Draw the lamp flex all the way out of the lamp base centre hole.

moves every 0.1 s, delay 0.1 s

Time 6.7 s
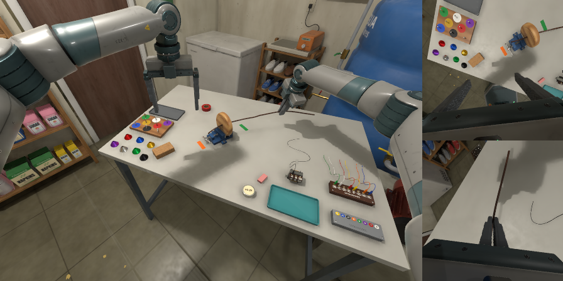C543 R597626437502593536514536408005e620557329 L472585384500600500599500512128e409530327

R563493492503510497500e519498488
R562494492503510497500e517499488
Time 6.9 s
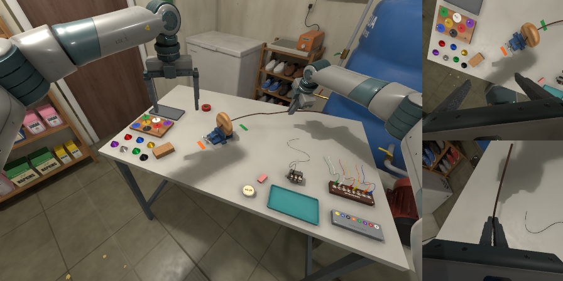C543 R608625436506592538509537408005e624556326 L472585384500600500599500512128e409530327

R560500493503511497500e513500490
R557510493503511497500
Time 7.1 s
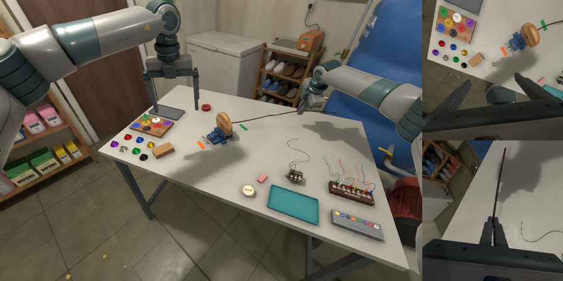C543 R619625435510592539504539408005e627556324 L472585384500600500599500512128e409530327

R545527494
R531540496
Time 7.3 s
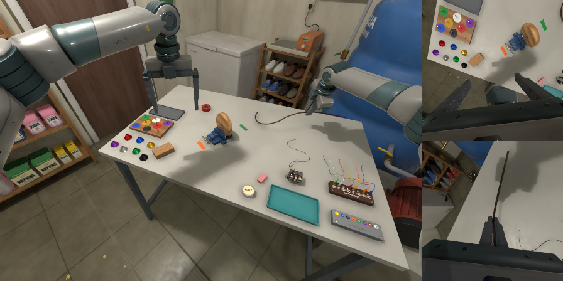C543 R629627434514591539499540408005e629558322 L472585384500600500599500512128e409530328

R516545497
R506542498
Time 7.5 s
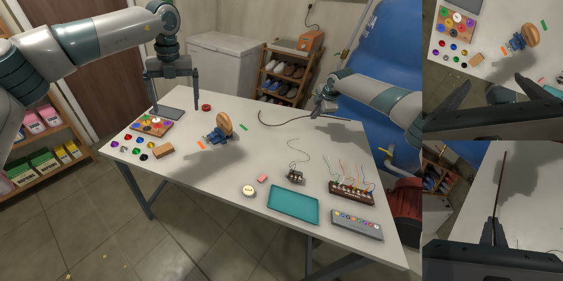C543 R634635434515591539498540408005e628562322 L472585384500600500599500512128e409530328

R501533498
R499524498
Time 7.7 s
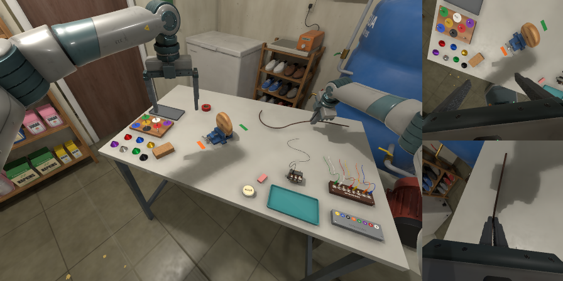C543 R635642433515591539498540408005e627565322 L472585384500600500599500512128e409530327

R499513498
hold
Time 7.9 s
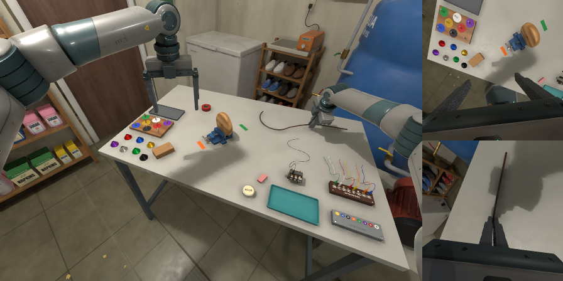C543 R635646433515591540498540409005e627567323 L472585384500600500599500512128e409530327

R499500499
hold
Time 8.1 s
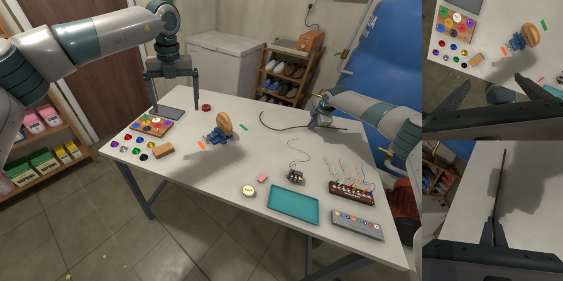C543 R635647433515591540498540409005e626567323 L472585384500600500599500512128e409530327

hold
R499498498
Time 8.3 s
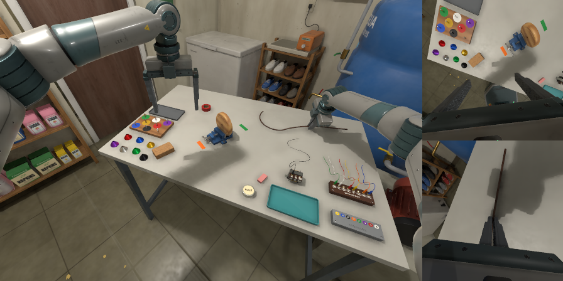C543 R635647434515591540498540409005e626567323 L472585384500600500599500512128e409530327

R499498498500500500517
hold
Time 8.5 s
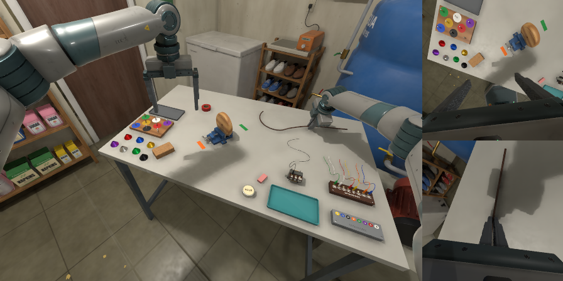C543 R635647433515591540498540409017e626567323 L472585384500600500599500512128e409530327

hold
hold
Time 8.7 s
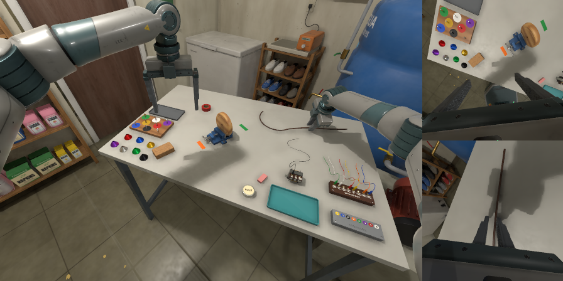C543 R635647433515591540498540409022e626567323 L472585384500600500599500512128e409530327

R498492497
R498481495e503490499
R497467492501501500540e510482495
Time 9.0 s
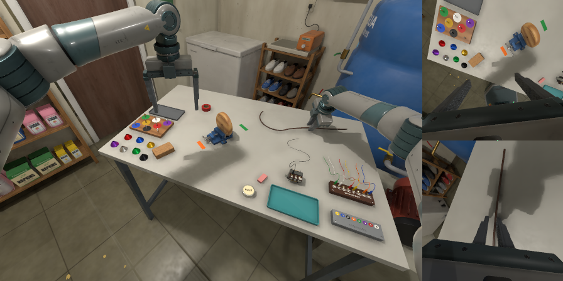C543 R635646433515591540498540409022e627566322 L472585384500600500599500512128e409530327

R496454489500500500540
R495447487500500500540
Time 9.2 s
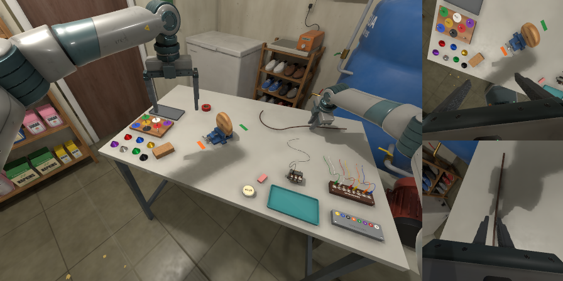C543 R635641432515590540497541409043e630562320 L472585384500600500599500512128e409530327

R495443487500500500540
R495447487500500500540
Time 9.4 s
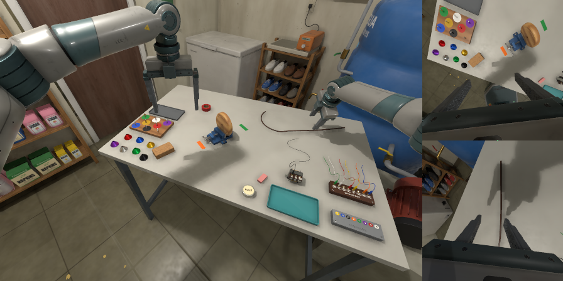C543 R634632430515590540498541409082e634558318 L472585384500600500599500512128e409530327

R495453489500500500531
R496466492
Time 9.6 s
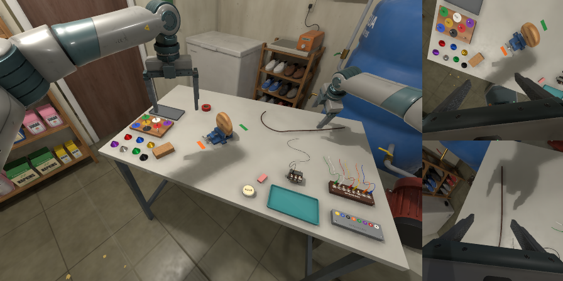C543 R633623428515590540498541409122e636554316 L472585384500600500599500512128e409530328

R497481495
hold
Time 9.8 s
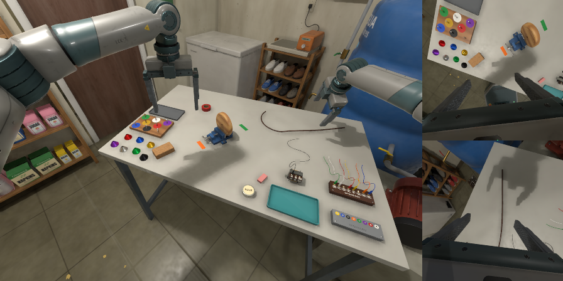C543 R633617427515590540498541409128e636553315 L472585384500600500599500512128e409530328

hold
hold
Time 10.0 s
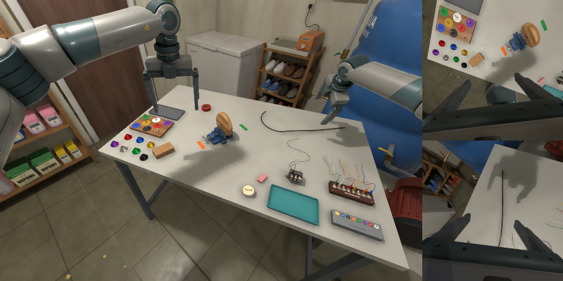C543 R633616427515590540498541409128e636553315 L472585384500600500599500512128e409530328

hold
hold
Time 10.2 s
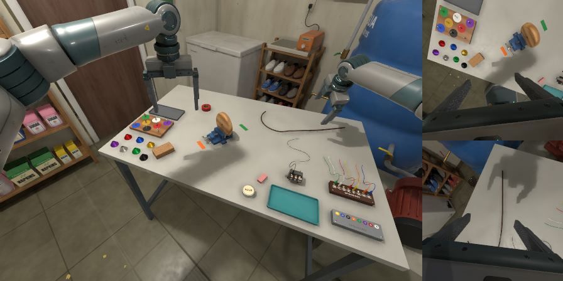C543 R633616427515590540497541409128e636553315 L472585384500600500599500512128e409530327

hold
hold
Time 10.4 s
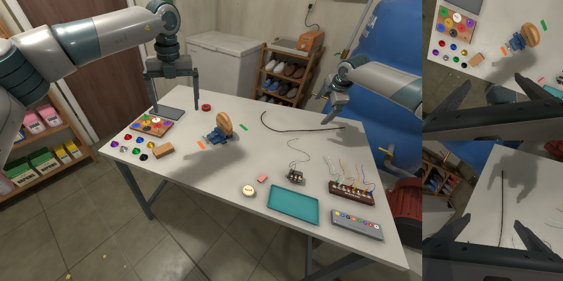C543 R633616427515590540497541409128e636553315 L472585384500600500599500512128e409530328

hold
hold
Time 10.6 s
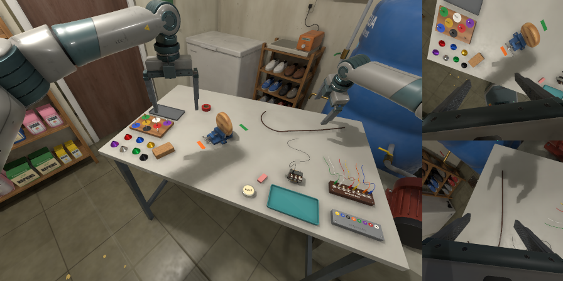C543 R633616427515590540497541409128e636553315 L472585384500600500599500512128e409530328

hold
